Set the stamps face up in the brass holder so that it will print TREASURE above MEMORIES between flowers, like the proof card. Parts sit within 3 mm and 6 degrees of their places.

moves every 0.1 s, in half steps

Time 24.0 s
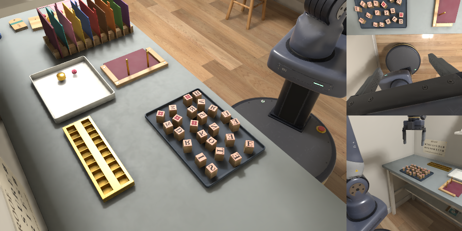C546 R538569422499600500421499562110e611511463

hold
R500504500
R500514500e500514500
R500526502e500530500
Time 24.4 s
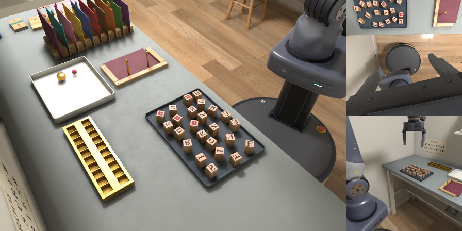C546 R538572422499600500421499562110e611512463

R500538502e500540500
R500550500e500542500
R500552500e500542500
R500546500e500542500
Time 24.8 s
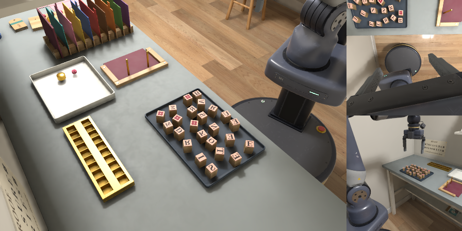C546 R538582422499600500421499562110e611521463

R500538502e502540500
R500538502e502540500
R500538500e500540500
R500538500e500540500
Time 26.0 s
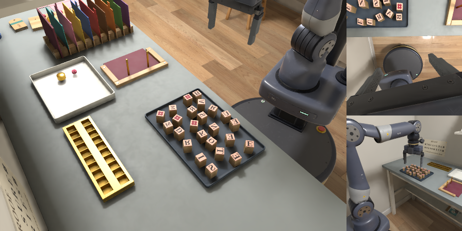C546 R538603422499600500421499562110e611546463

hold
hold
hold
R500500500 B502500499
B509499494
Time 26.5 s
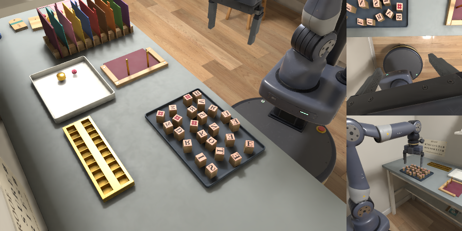C546 R538603422499600500422499562110e611546463

B521498486
B534497477
B545497470
B553496464
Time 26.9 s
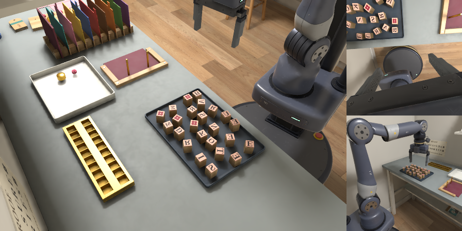C546 R528603419499600500425499566110e601546454

B558495460
B562494458
B561494459
B558494461
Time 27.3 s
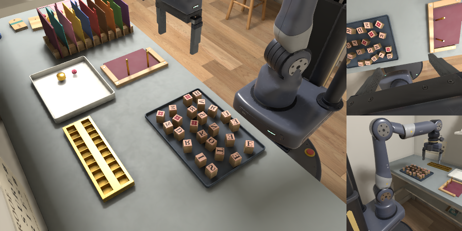C546 R499603412499600500435499576110e579546439

B550495465
B542496471
B530498480
B517499488
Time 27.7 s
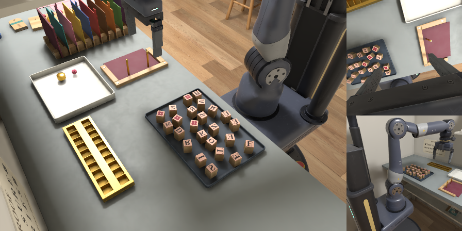C546 R482604411500600500441499581110e563546430

hold
hold
hold
hold
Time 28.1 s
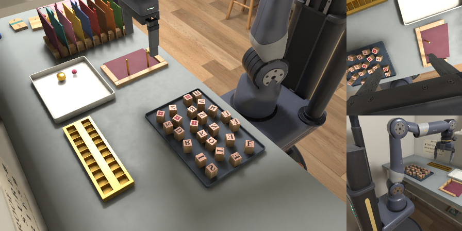C546 R480603411499600500442499582110e562546430

hold
hold
E501500
E514502
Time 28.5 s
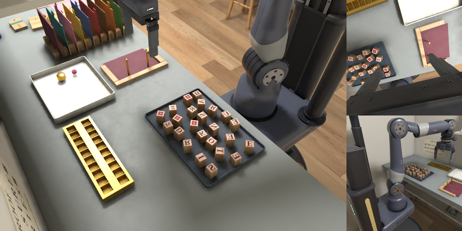C546 R479603411499600500442499582110e562546430

E541505
E575510
E603513
E618515
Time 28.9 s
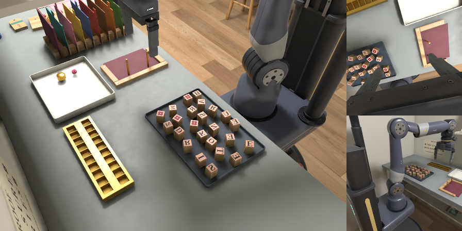C546 R479603411499600500442499582110e562546430

E612514
E589511
E553507
hold
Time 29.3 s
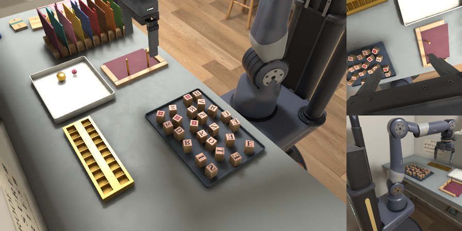C546 R479603411499600500442499582110e562546430

hold
hold
hold
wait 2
R510502489500500500460
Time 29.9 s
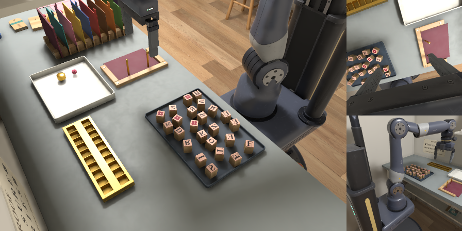C546 R479603411499600500442499582110e562546430

R521506477498502499460
R534518466498502499460
R544534455500502500460
R549552444500504500460
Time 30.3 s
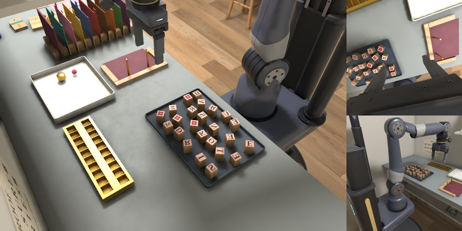C546 R486608404500600500443500582080e566545430

R554566440500506500460
R555572438500504500460
R554572438500504500464
R550558443498504499500
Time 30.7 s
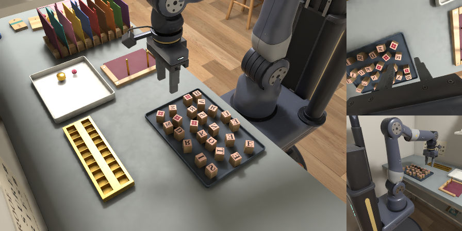C546 R498623390499600501446499584044e569545431

R545542447498504499500
R533522458
R521510473
R511502488
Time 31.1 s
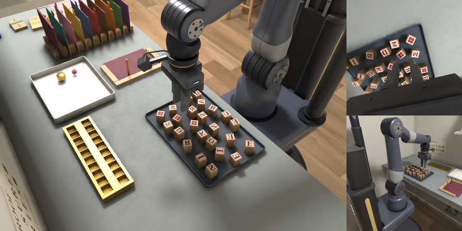C546 R505629381500600500448499585026e568545430

R504500497
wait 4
R499498502
hold
hold
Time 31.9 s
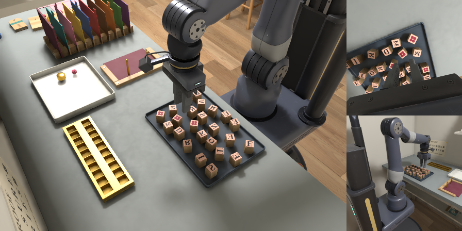C546 R506629380500600500448500585026e569545430

hold
R510504489500486500500
R524508476500466500500
R543512457500440500500
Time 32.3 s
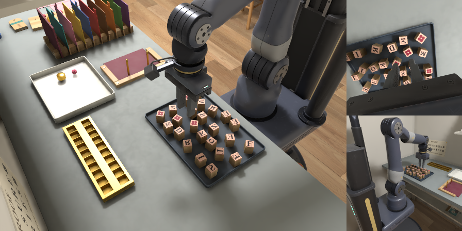C546 R509630377500600500434500575026e569545430

R556516444500420500500
R564520436500410500500
R564520436500410500500
R564516434498408499500
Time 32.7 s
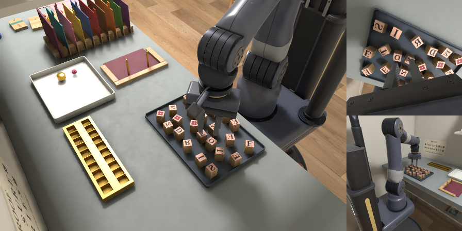C546 R521634364499600501403499525026e568545428

R563512436498410499500
R556506444500420500500
R547502452500434500500
R534500466498450499500
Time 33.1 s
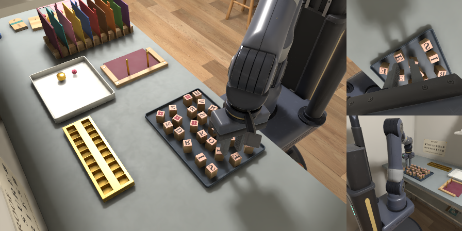C546 R535636350499600500408499461026e566546423

R521500477498468499500
R509500491498486499500
hold
R499498502500500500500
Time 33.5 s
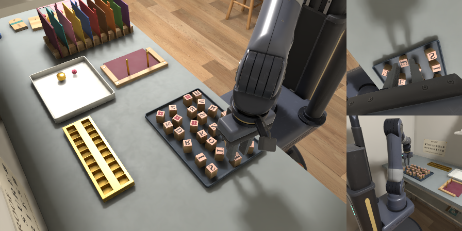C546 R537636348499600500412499452026e566546421

hold
R500500500
R499510502
R501522503
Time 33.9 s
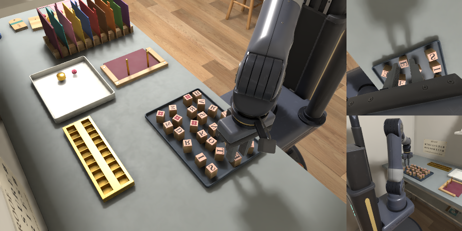C546 R537638348499600500412499452026e566546421

R501524503
R500520500
R500510500
hold
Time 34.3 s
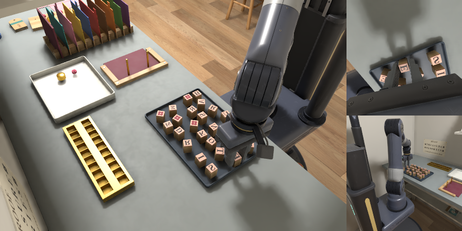C546 R537641348499600500412499452026e565546419

hold
R499500502
R499500502498500499489
hold
hold
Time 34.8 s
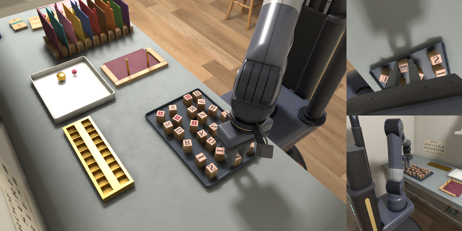C546 R537641348499600499412499452020e565546419

hold
R499494502
R499472502
R499450502
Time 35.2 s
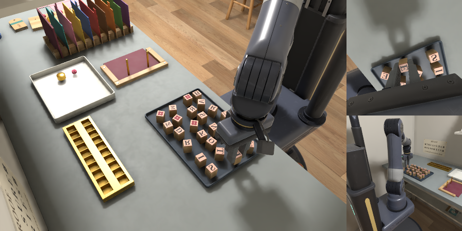C546 R537637348499600499412499452019e566546420

R495452502500504500500
R486470502500512500500
R467488503501532498500
R444496507501552498500
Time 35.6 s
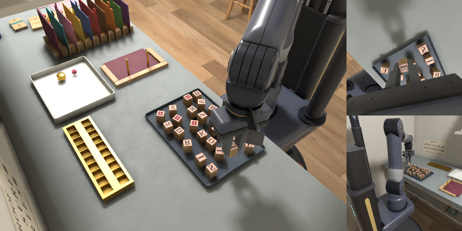C546 R532632349500600500405500467019e566546422

R418500510500576500500
R400502511499596502500
R392502512501602503500
R390502513502604501500
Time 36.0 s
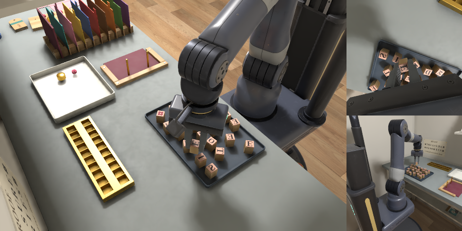C546 R510632351499600500407499537019e559547416

R392502514500604500500
R389502515499604502500
R390502513499604502500
R392502512499604502500
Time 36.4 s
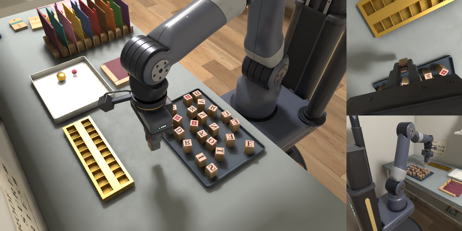C546 R486633354500600500461500592019e547551410

R392500514500604500500
R390500513500606500500
R390500513499606502500
R394500513499602502500
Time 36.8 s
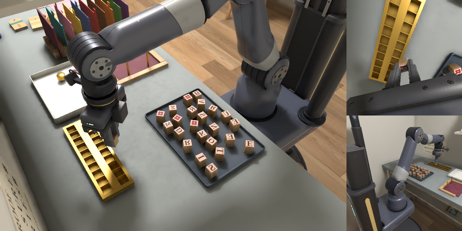C546 R462633356499600500539501592019e532558405

R404500511500592500500
R421500509500576500500
R444498507501554503500
R463498506501536503500
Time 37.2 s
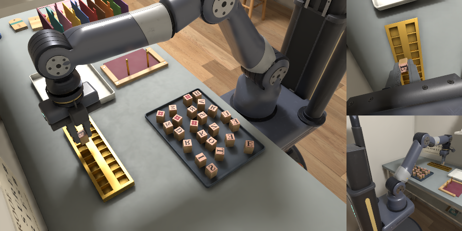C546 R446633358499600500579500561019e519567402

R483498502500518500500
R496500503
R502498501499500502500
hold
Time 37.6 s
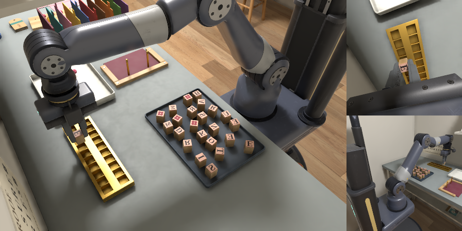C546 R445633358499600500582501557019e518569401

R502498501
R502500501
R501512498
R502524496
R502526496
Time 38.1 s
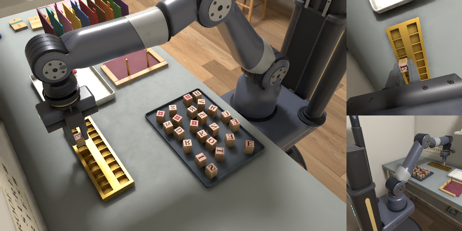C546 R445636358499600500582501557019e517569401

R503524499
R502520501
R501516503
R501510503
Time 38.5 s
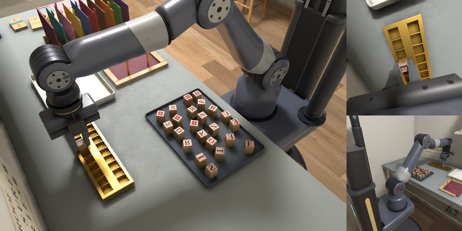C546 R445641357499600500582501557019e517569400

hold
hold
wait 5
R504498502500500500510
R504498502500500500507
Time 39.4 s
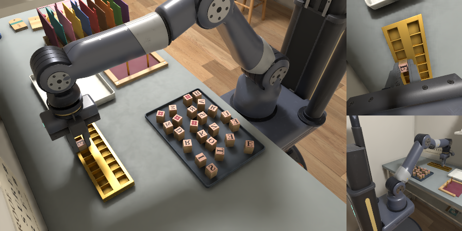C546 R445641357499600500582501557025e517569400

R502498501
hold
R499488502
R501470503
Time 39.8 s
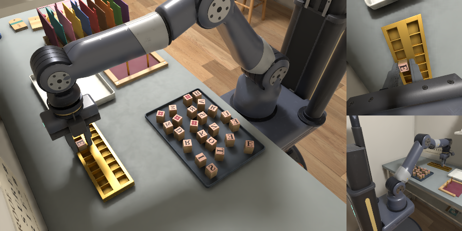C546 R445640357499600500582501557026e517569400

R505464503500498500500
R509472505500496500500
R520484510500490500500
R536494521500482500500
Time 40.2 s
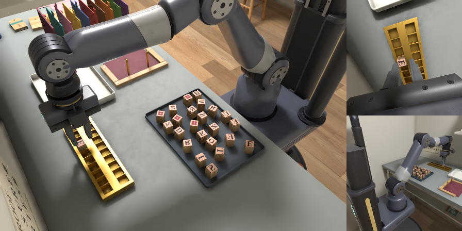C546 R446635358499600500581501559026e519567402

R559500533500474500500
R579500543500464500500
R590500549500458500500
R593500550500456500500
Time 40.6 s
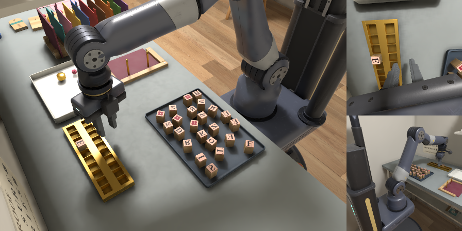C546 R460635365499600500565501576026e533556410

R594500549500456500500
R594502549501456498500
R588500548501458498500
R574500540501464498500
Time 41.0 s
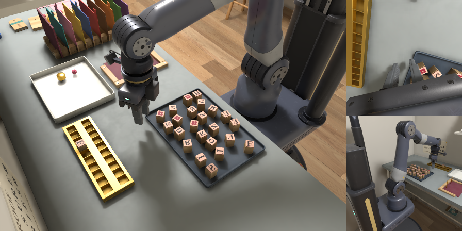C546 R482636377499600500533501595026e550548420

R558500532500474500500
R539498520500482500500
R523498512501490498500
R508500506501496498500
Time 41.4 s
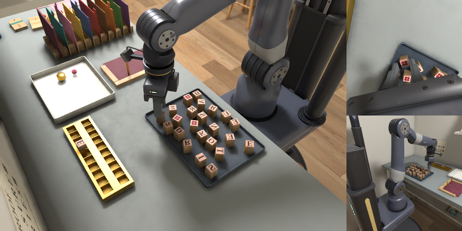C546 R492636382499600500518501598026e559546425

R501500503
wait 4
R500500500
hold
hold
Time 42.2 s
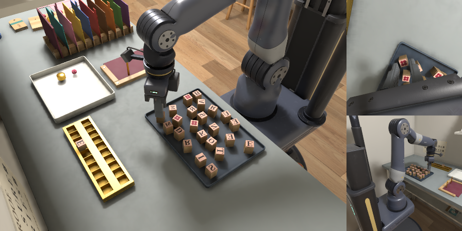C546 R492636382499600500518500598026e559546424

R498512499
R499522497500498500500
R501524498
R502520501
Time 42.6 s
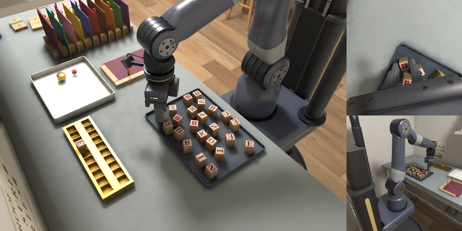C546 R492640382499600500517500599026e557546423

R499512502
hold
hold
hold
R502498501500500500489
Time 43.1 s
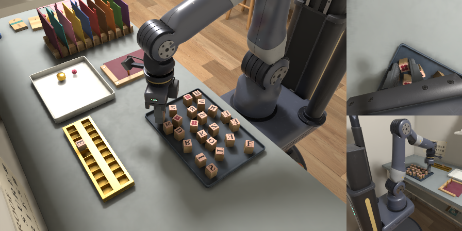C546 R492641382499600500517500599026e556547423

hold
hold
R499500502
R499486502
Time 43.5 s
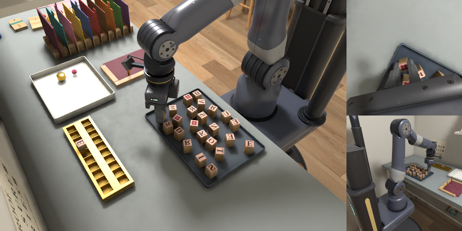C546 R492641382499600500517500599019e557547423

R500458500
R497448501500502500500
R491462500500504500500
R477482497500510500500
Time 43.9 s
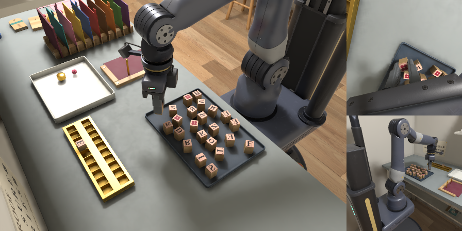C546 R490632382499600500519500598019e559546425

R457494491500518500500
R430500487500526500500
R405502483500536500500
R390504482500542500500
